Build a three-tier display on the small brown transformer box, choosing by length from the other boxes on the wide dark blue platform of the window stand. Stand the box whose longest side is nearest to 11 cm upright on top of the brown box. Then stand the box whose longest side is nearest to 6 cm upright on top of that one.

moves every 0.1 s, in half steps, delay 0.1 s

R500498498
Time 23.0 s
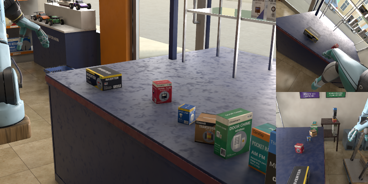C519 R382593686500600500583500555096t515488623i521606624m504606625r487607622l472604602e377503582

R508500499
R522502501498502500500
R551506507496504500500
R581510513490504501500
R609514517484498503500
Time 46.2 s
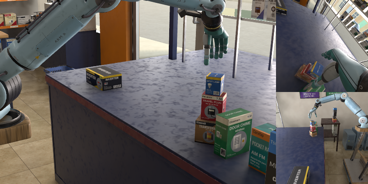C519 R565584595500600500538500593096t515491624i521602625m504602626r487603622l472602604e476520524

R457456485
R473474490
hold
hold
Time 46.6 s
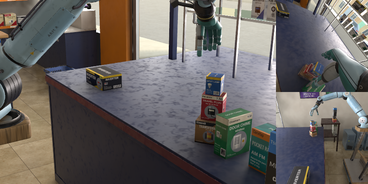C519 R559577592500600500538500593096t515491624i521602625m504602626r487603622l472602604e469513522

hold
hold
hold
hold
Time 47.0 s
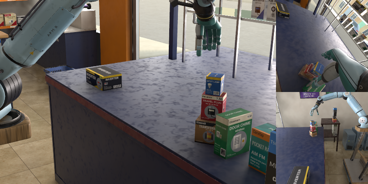C519 R559577592500600500538500593096t515491624i521602625m504602626r487603622l472602604e468513521

hold
hold
hold
hold
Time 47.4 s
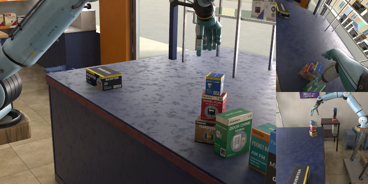C519 R559577592500600500538500593096t515491624i521602625m504602626r487603622l472602604e468513521

done
